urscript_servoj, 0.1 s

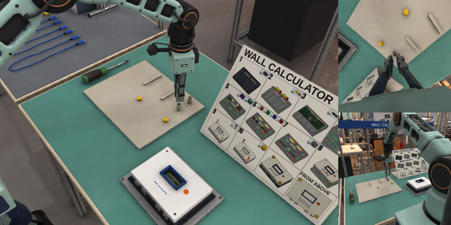R joints 1 54 -4 70 4 56 25, 648 -34 83, 0 0 -100, 50 87 0, 13. Torso joints 424. Base. Camera 140 -582 790, 44 52 -73, 76 -65 0
servoj([0.0211, 0.9471, -0.0628, 1.2243, 0.0653, 0.9754, 0.4310])
rq_move(231)
set_torso([0.424])
set_base([0.000, 0.000, 0.0000])

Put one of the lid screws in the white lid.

servoj([0.0217, 0.9762, -0.0615, 1.2298, 0.0672, 0.9389, 0.4298])
